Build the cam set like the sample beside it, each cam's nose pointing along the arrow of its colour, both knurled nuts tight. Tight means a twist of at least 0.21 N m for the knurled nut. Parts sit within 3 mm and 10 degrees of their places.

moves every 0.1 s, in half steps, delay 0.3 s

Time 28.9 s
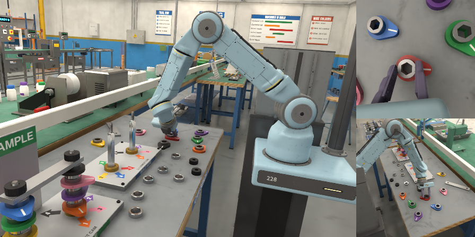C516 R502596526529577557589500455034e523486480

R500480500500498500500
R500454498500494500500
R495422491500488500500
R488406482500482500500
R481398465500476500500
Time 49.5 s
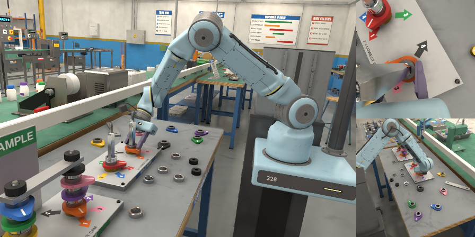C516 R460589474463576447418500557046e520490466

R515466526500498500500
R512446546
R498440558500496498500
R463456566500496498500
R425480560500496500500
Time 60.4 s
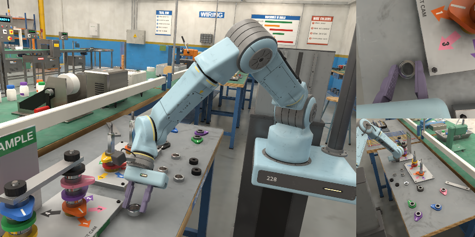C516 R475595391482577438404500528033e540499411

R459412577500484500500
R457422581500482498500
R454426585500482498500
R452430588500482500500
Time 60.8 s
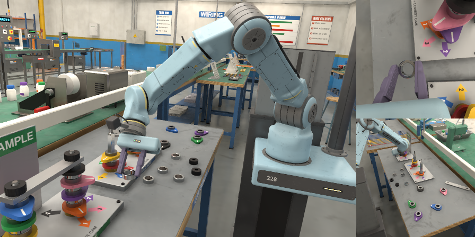C516 R469576402488577437402500518033e539489422

R451436592500482500500
R454450589500484500500
R459468575500488500500
R468482556500490500500
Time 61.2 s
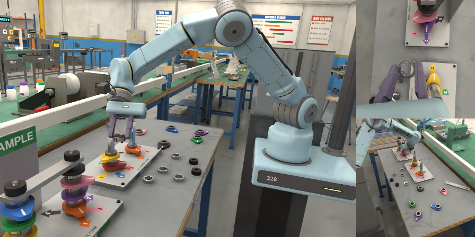C516 R459560421497577436400500505033e533485437

R479494537498494500500
R489500519
hold
hold
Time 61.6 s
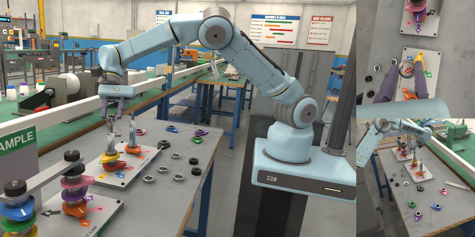C516 R451554436503577436400500496033e525488450

hold
hold
R502518502502498500500
R502538502
R500546500
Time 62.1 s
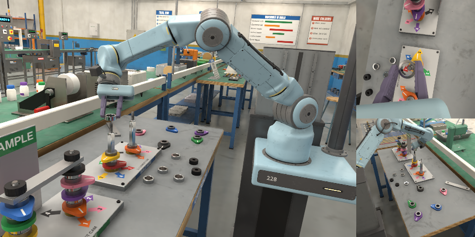C516 R450554437503577436400500495033e523490452

R500544500e489520488
R500536500
R500528500
R502524502
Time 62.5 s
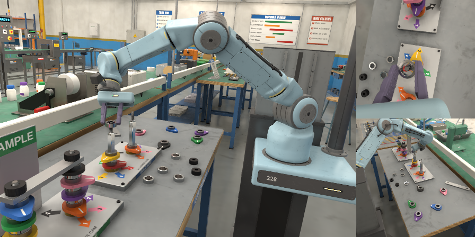C516 R450560437504577437400500494033e522492452

R500526502
R500536502
R500544500
R500542500
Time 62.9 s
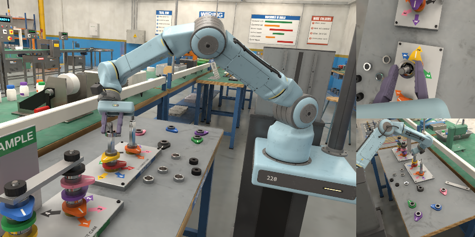C516 R450567437504577437400500495033e520495450

R500532500
R500522500
R500516500500500500511
R498506502
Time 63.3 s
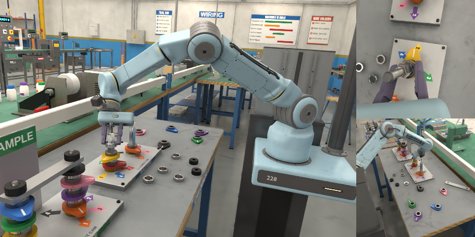C516 R450576437504577437400500494033e517499450

R496502501
R496500499
hold
hold
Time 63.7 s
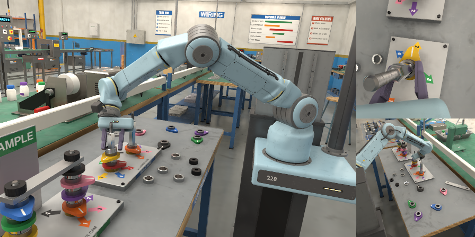C516 R450579438504577437400500495042e516501450

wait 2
R500482514500498500500
R502464531500492500500
R513444550500488500500
R528434564500484500500
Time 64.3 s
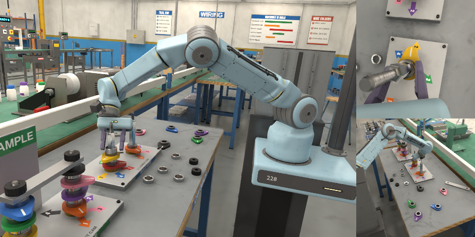C516 R450579437504577437400500495044e516502450

R553432570500482500500
R574442567500482500500
R593454559500482500500
R602470550498480500500
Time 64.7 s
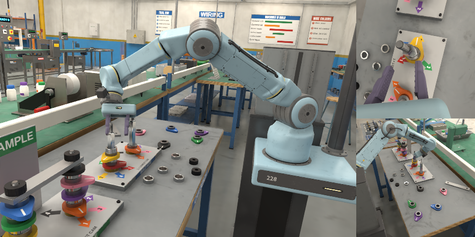C516 R453568448509577437401500486044e518495457

R611484545498480498500
R611500541500480498500
R604532538502480498500
R592564535500480498500
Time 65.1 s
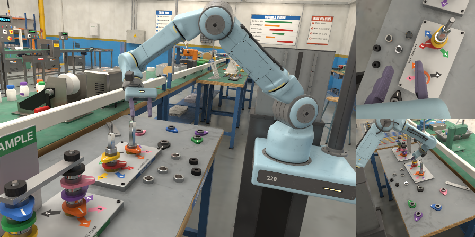C516 R472558461517577439404499473044e528480464

R567592525500480498500
R546606516500482500500
R525602506500484500500
R514590502502486500500
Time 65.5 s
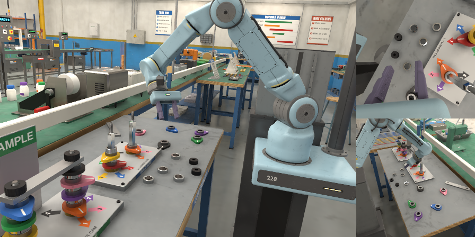C516 R494564469526577442409500459044e534474468

R504566501502488500500e463546489
R502540500
R500520500500498500500
hold
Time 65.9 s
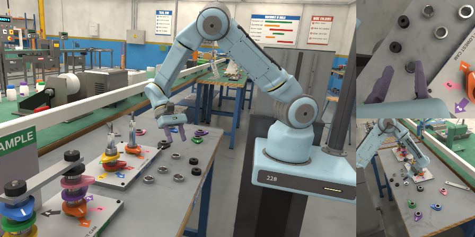C516 R501586471533577445415500448044e525484469

R500500500
hold
R500502500
R502514500
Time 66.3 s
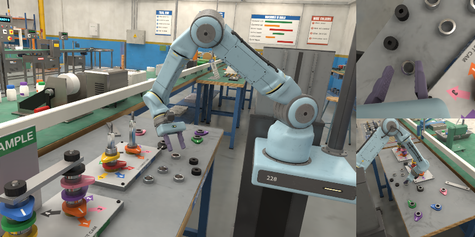C516 R501591471535577446416500445044e521488468

R504528501
R502530500500500498500
R500524500500500498478
R500514502
R500506502
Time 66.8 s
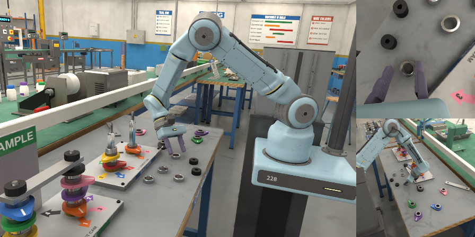C516 R501595471535577446416500445044e520490468

R500502500
hold
hold
R498482500
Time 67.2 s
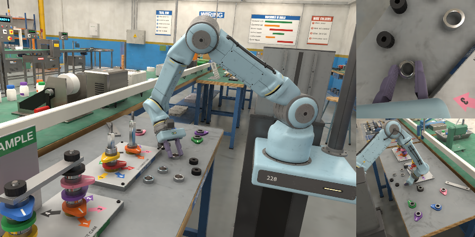C516 R501598471536577446416501445033e518493468

R494458499
R484432500
R470418498
R456412498
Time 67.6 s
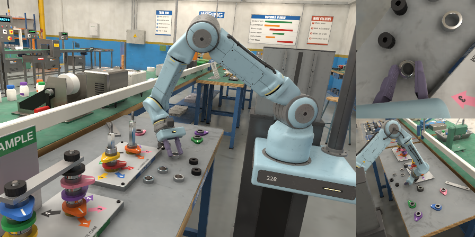C516 R501595471536577447416501445033e519492468

R444410496
R438416498
R434420497
R424424498
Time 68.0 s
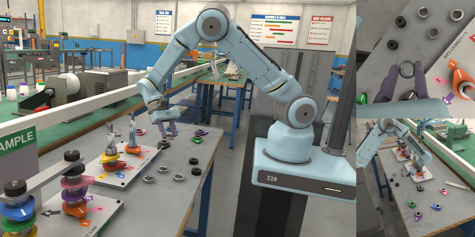C516 R493577471535577447416501445032e525483468

R420434497
R420450495
R426468496
R442486496
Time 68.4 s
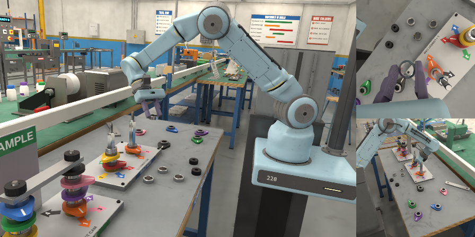C516 R478560471536577447416501445032e526482471

R460496499
R482502500
R494502499500500502500
hold
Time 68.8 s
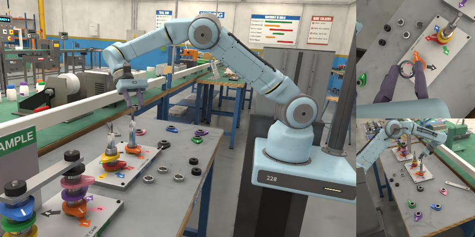C516 R464554470536577447416501445033e520490474

hold
R500520500
R500540500
R500548500
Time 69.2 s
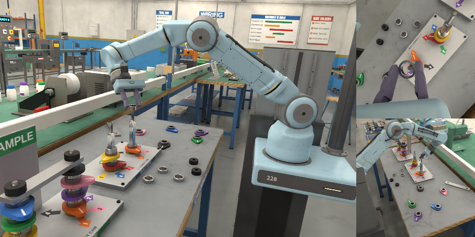C516 R462554470535577447416500445032e519492475

R500542500502500500500
R502534500
R500528500
R500524502
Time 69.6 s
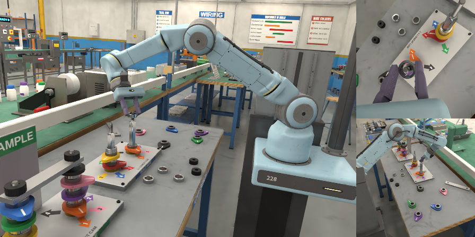C516 R462562470535577447416500445032e517494474

R500528500
R500550500
R500572500
R500572500
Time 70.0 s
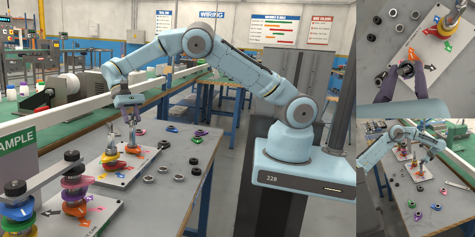C516 R462568470535578447416501445033e515497474

R500558500
R500540500
R500526500500500500511
R498512498
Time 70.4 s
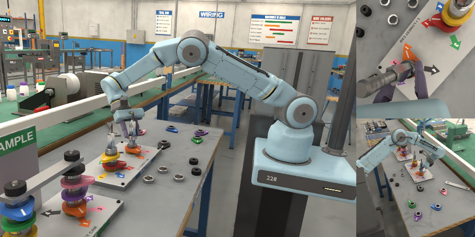C516 R462582470535577447416501445032e512504473

R496504497
hold
hold
hold
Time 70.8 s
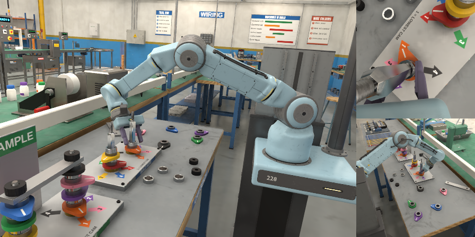C516 R462587470535577447416501445044e510507473

R492482513500494500500
R490462531500488500503
R502450559500482500500
R521448580500478500500
R548462591500476500500
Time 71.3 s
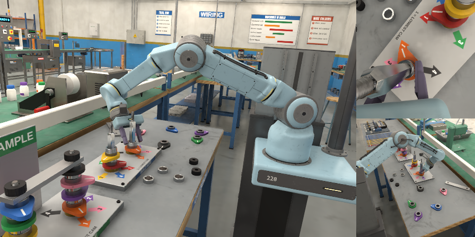C516 R461586470536577448417501444044e510508474

R570480590498474500500e524462534
R583492586498472500500
R591502585500472500500
R594510579500474500500
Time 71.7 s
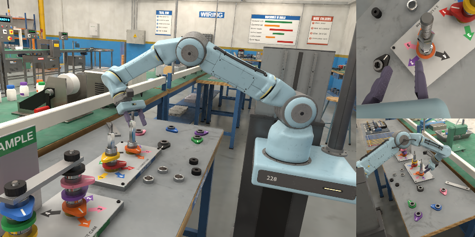C516 R466576486544578454427501432047e512503483

R597514576500472498500
R597518574502472498500
R595520572502474500500
R597520572500474500500
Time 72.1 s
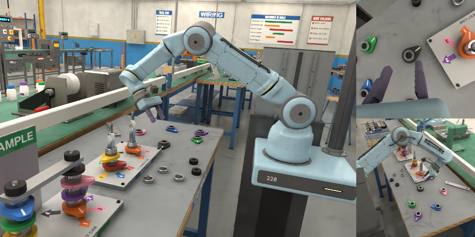C516 R485575505552577463442500418047e518494489

R595522572500472498500
R595524572502472498500
R591524569502474500500
R584524564500476500500
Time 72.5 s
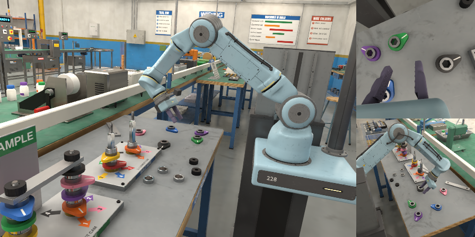C516 R506579520558577475460500408047e524488494

R569526554500480500500
R547526537500486500500
R528524520502490500500
R511516508
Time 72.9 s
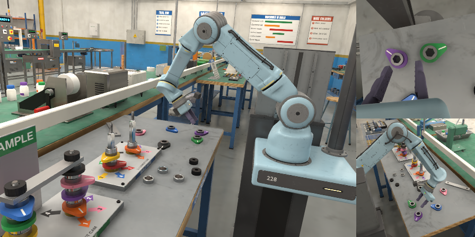C516 R526585535563577487479500402047e527486500

hold
R500500500500500500500
hold
R498502500
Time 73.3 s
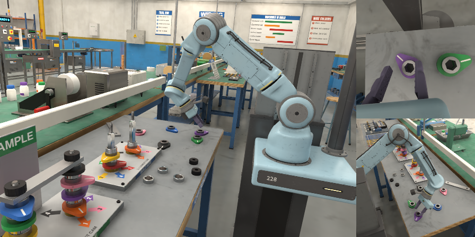C516 R533590541564577492487501401047e527487502

R498514498
R498528498
R498530498
R500526500500500500477
R500516500
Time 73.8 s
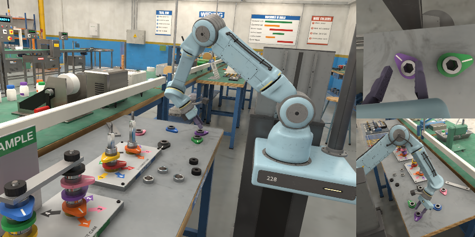C516 R533592541563577492487501401047e526488502

hold
hold
R500500500
hold
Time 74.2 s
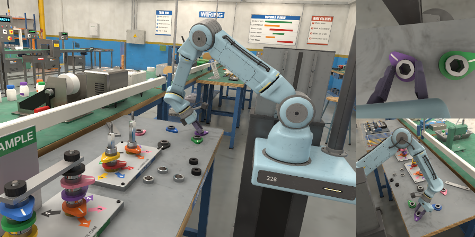C516 R533596541564577492487501401040e524492504

hold
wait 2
R497478495500498500500
R488454486500494500500
R470438468500488500500
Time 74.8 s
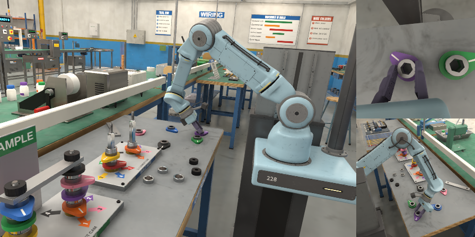C516 R532596541564577492487501401034e524492504

R454434449500482498500
R442434436500478498500
R433436426500478500500
R430444422500476500500
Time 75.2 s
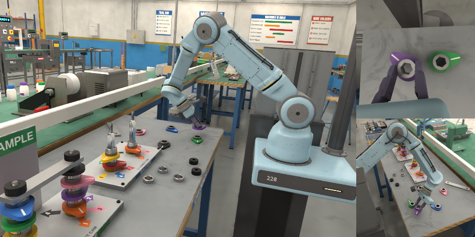C516 R528586536564577496493501400034e527486499

R428448422498476500500
R430450422500478500500
R428452422500478500500
R428454420500476500500
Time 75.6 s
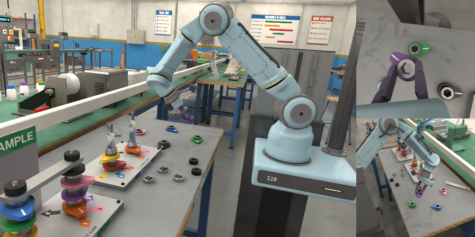C516 R514573519564577508511501401034e530479484

R426456421500476500500
R428458422500476498500
R424460419500476498500
R424464419500478500500
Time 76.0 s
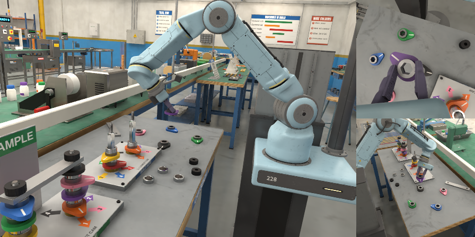C516 R498562502561577519529501404034e530478473

R424468419498478500500
R431478426500478500500
R438488435500482500500
R456496452500488500500
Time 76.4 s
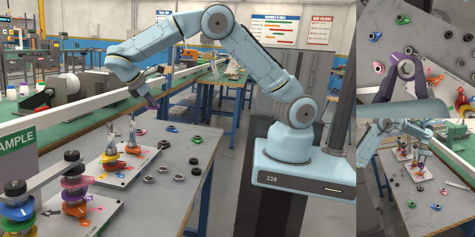C516 R483555487558576529543501410034e527483463

R472502470500492500500
R487502488500496500500
R496502497
hold
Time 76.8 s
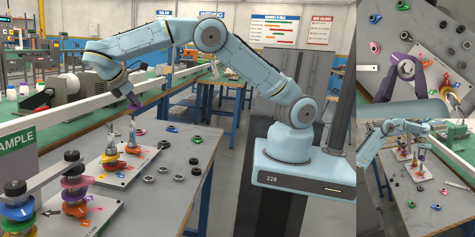C516 R469551472553576536556501417034e521492456

hold
R500518500500506500500
R500536500502510500500
R498546500
R500542498500502500500
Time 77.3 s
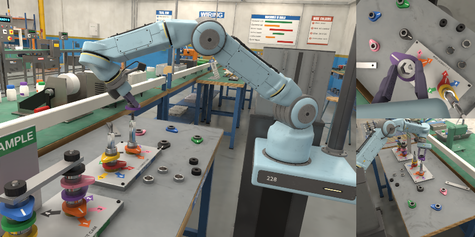C516 R468552471553576537556501417034e520494455

R500524500
hold
hold
hold
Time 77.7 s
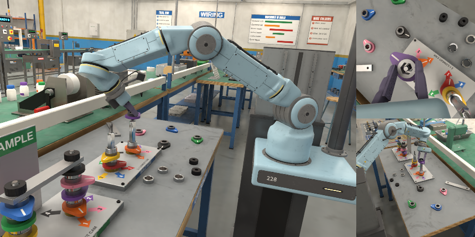C516 R468560470555576535553501415034e517498455

R500500500502500498500
R500504500
R500510500
R500516500
R500520500
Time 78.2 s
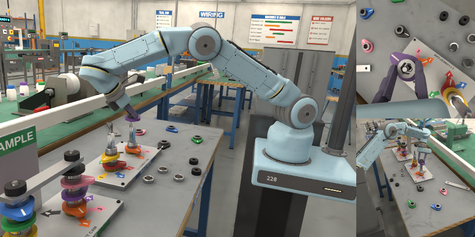C516 R468562471555576535553501415034e517498455

R500524500
R500542500
R500560500
R500560500
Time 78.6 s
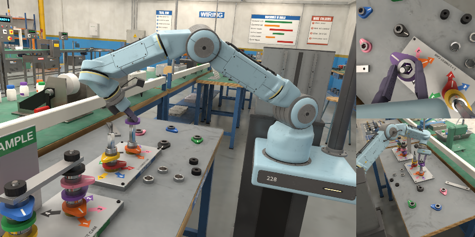C516 R468565470555576535553501415034e516500455

R500548500
R500532500
R500522500500500500512
R502510498
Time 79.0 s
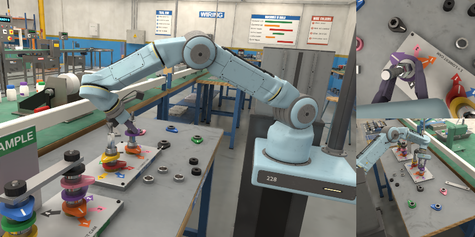C516 R468576470555576535553501415034e513505454

R503502496
hold
hold
R500500500
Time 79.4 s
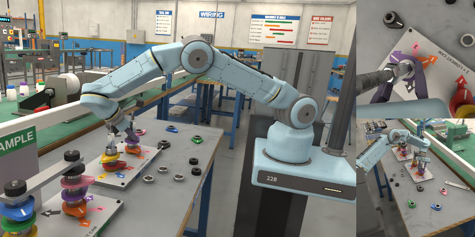C516 R468581470555576535553501415036e512507454

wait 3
R500476500500502500500
R502448502500504500500
R513418510500504500500
R531404524500506500500
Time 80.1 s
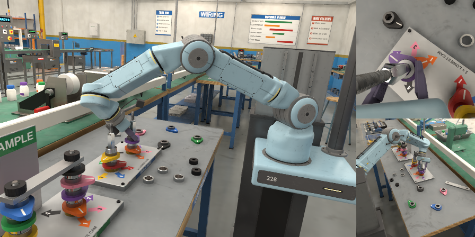C516 R468581470555576535553501415046e512507454

R560422549500506500500e550410531
R585458570500506500500
R594494577498506500500
R597520576500506500500
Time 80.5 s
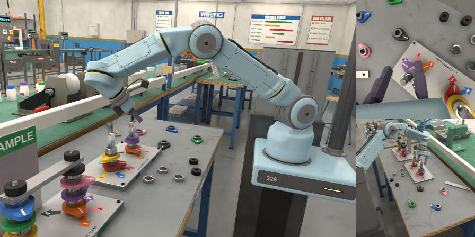C516 R473563474556576533549501413046e518497456

R593540575500508500500
R591548573500508500500
R589552575500506500500
R585552570500506500500
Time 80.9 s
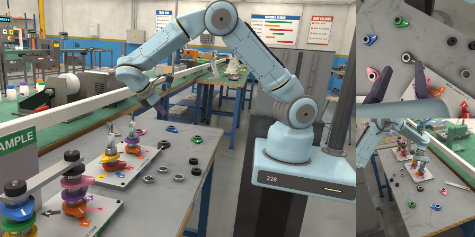C516 R491563488557576530546501411046e529480464

R585552570500506500500
R585554570500506502500
R576554561500506502500
R562548551
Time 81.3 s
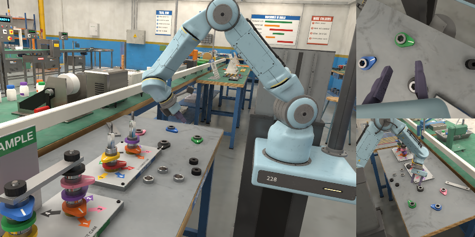C516 R513575506559576526540500409046e532476472

R540540534502504500500
R524532519
R509518507
hold
